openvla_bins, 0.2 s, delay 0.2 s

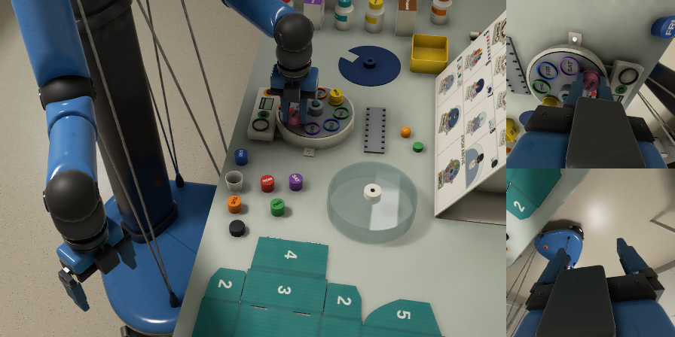R -247 187 1150, 5 66 75, -66 59 -48, 94. L 92 -118 1515, 5 67 74, -98 -11 17, 27. Base. Camera 1113, -5 -66 -75

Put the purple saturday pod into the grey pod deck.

128 128 128 128 128 128 255 128 124 124 128 127 127 110 128 128 128
